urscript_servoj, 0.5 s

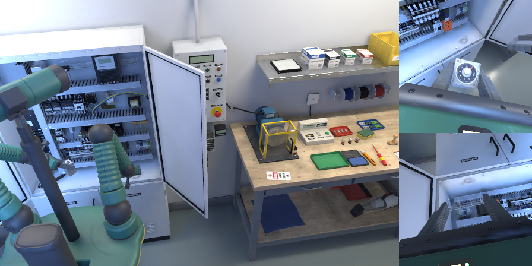R joints -17 31 -17 138 -20 -32 18, 519 -170 1020, 66 9 -74, -14 99 -1, 74. L joints 74 20 69 133 51 18 81, 487 141 1142, 50 -45 -74, -67 -75 0, 48. Torso joints 757. Base. Camera -779 -498 2259, 80 -4 -60, -7 -100 -3
servoj([-0.2913, 0.5338, -0.3018, 2.4148, -0.3512, -0.5587, 0.3182]) # right
rq_move(83) # right
servoj([1.2846, 0.3471, 1.1994, 2.3290, 0.8893, 0.3093, 1.4194]) # left
rq_move(144) # left
set_torso([0.757])
set_base([0.000, 0.000, 0.0000])

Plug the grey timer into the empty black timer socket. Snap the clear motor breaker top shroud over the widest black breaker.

servoj([-0.2833, 0.5325, -0.3015, 2.4191, -0.3599, -0.5648, 0.3201]) # right
rq_move(94) # right
servoj([1.2915, 0.3403, 1.2123, 2.3344, 0.8975, 0.3064, 1.4182]) # left
rq_move(156) # left
set_base([0.069, 0.101, -0.0076])
